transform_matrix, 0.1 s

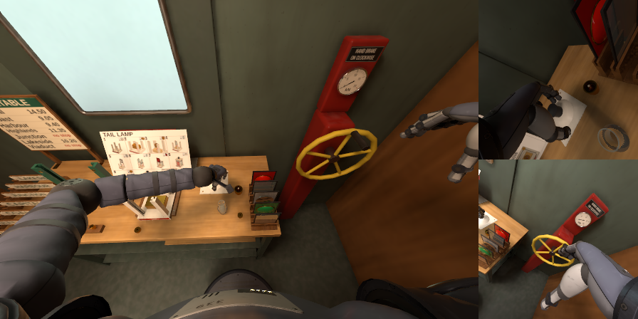R 330 -400 532, 0 0 -100, 100 0 0, 96, tips 15 -12 123, 21 106 124, 4 106 125, -13 107 122, -28 104 102. L 537 74 123, 6 13 -99, -89 46 1, 59, tips 15 -10 124, 24 -84 125, 6 -84 125, -10 -40 66, -21 -39 60. Base. Camera 127 -4 770, 65 -3 -76, -5 -100 0
right matrix: 0.000 1.000 0.000 0.330 1.000 0.000 0.000 -0.400 0.000 0.000 -1.000 0.532; gripper: 0.096; thumb: 0.015 -0.012 0.123; index: 0.021 0.106 0.124; middle: 0.004 0.106 0.125; ring: -0.013 0.107 0.122; little: -0.028 0.104 0.102
left matrix: -0.458 -0.887 0.062 0.537 -0.877 0.462 0.133 0.074 -0.146 0.006 -0.989 0.123; gripper: 0.059; thumb: 0.015 -0.010 0.124; index: 0.024 -0.084 0.125; middle: 0.006 -0.084 0.125; ring: -0.010 -0.040 0.066; little: -0.021 -0.039 0.060
base: 0.000 0.000 0.000

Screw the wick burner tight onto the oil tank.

left matrix: -0.517 -0.852 0.079 0.543 -0.844 0.523 0.118 0.027 -0.142 -0.006 -0.990 0.098; gripper: 0.060; little: -0.021 -0.039 0.059
